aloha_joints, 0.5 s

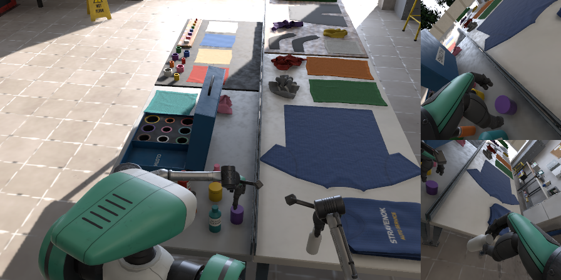R joints 100 98 -71 124 85 -75 27, 428 -384 1071, -1 0 -100, 100 -1 -1, 16, tips 16 30 125, 24 62 126, 7 59 125, -10 43 56, -22 42 51. L joints 96 5 -94 69 -126 73 -105, 617 -73 922, 0 0 -100, -100 -7 0, 75, tips 15 -3 125, 24 -93 125, 6 -93 125, -10 -40 66, -21 -39 59. Torso joints 237. Base. Camera -468 -380 2002, 76 29 -58, 36 -93 0
[1.671, 0.084, -1.641, 1.201, -2.200, 1.276, -1.833, 0.78, 0.015, -0.003, 0.125, 0.024, -0.093, 0.125, 0.006, -0.093, 0.125, -0.010, -0.040, 0.066, -0.021, -0.039, 0.059, 1.737, 1.710, -1.241, 2.156, 1.480, -1.304, 0.480, 0.17, 0.016, 0.030, 0.125, 0.024, 0.062, 0.126, 0.007, 0.059, 0.125, -0.010, 0.043, 0.056, -0.022, 0.042, 0.051, 0.237, 0.000, 0.000, 0.000]

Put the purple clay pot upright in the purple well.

[1.584, 0.066, -1.674, 1.158, -2.274, 1.210, -1.803, 0.79, 0.015, -0.001, 0.125, 0.024, -0.092, 0.125, 0.007, -0.092, 0.125, -0.010, -0.040, 0.067, -0.021, -0.039, 0.060, 1.738, 1.710, -1.239, 2.155, 1.481, -1.306, 0.479, 0.00, 0.019, 0.047, 0.120, 0.021, 0.047, 0.120, 0.007, 0.056, 0.123, -0.010, 0.043, 0.056, -0.021, 0.041, 0.051, 0.236, 0.000, 0.000, 0.000]
